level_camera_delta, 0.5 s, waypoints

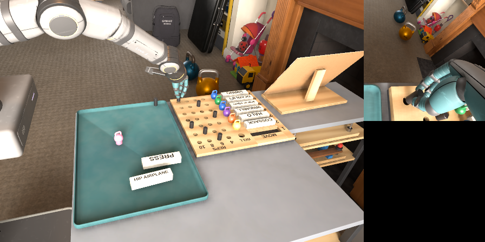R 14 495 829, -1 100 6, 48 -5 88, 4, tips 13 30 104, 18 51 106, 3 43 104. Base. Camera 548, 3 60 80, 100 -5 0

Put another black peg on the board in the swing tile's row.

R500510500500500500496t503510496i499490497m500500500 B500500500
